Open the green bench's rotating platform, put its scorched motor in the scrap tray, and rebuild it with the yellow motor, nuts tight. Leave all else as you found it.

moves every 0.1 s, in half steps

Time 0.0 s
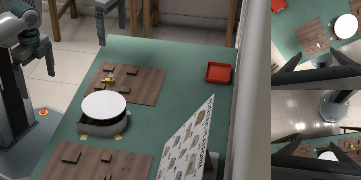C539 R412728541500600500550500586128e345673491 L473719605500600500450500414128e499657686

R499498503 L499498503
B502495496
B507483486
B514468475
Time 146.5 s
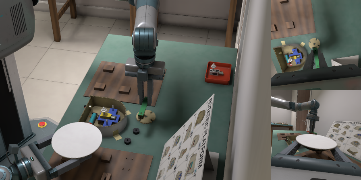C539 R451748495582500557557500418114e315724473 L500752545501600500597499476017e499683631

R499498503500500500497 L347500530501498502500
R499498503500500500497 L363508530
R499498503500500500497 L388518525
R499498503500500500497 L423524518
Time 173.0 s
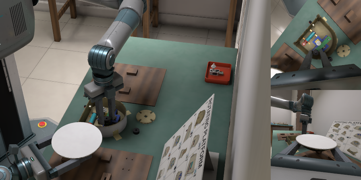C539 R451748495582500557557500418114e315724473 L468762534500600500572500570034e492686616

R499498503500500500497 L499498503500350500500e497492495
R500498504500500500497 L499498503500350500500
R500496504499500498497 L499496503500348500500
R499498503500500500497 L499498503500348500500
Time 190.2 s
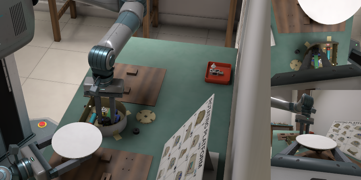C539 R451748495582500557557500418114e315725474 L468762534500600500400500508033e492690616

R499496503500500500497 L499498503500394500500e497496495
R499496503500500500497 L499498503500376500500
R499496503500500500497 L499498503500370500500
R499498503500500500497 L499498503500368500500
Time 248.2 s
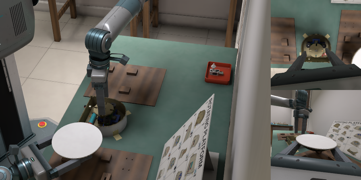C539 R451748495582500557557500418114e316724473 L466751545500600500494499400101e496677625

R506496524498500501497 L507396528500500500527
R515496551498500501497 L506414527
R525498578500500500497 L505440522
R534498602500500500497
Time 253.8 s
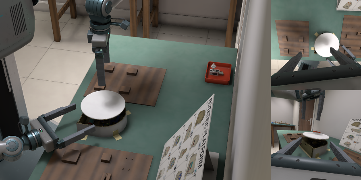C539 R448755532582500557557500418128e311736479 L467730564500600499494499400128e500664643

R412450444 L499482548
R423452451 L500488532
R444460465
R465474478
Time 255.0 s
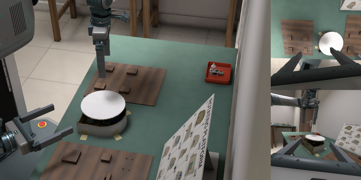C539 R433747522582500557557500418128e295725478 L467728570500600500494500400128e501663648

hold
hold
hold
hold
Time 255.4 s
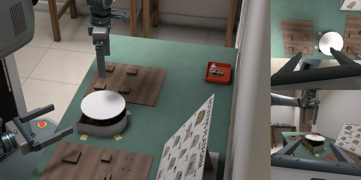C539 R433747522582500557557500418128e295725478 L467728570500600500494500400128e501663648

done
